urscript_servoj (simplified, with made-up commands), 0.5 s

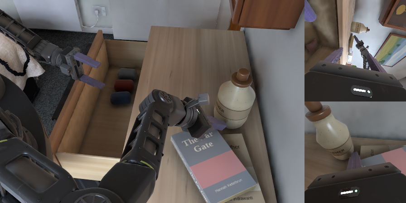R joints -102 -64 -109 123 32 -58 86, 606 -369 297, 75 -26 -61, -33 -95 0, 0. L joints 79 69 46 131 43 30 104, 414 32 319, 38 -92 -3, -2 -4 100, 90. Torso joints 541. Camera 150 -638 944, 40 54 -74, 80 -60 -1
right: servoj([-1.7720, -1.1210, -1.8995, 2.1447, 0.5587, -1.0183, 1.4973])
right: rq_move(255)
left: servoj([1.3832, 1.2099, 0.7979, 2.2907, 0.7543, 0.5203, 1.8075])
left: rq_move(46)
set_torso([0.541])

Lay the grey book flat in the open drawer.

right: servoj([-1.6805, -0.9902, -1.7483, 2.2133, 0.7267, -0.9945, 1.4419])
right: rq_move(162)
left: servoj([0.9161, 1.2547, 0.8041, 2.0350, 0.7700, 0.4925, 2.0205])
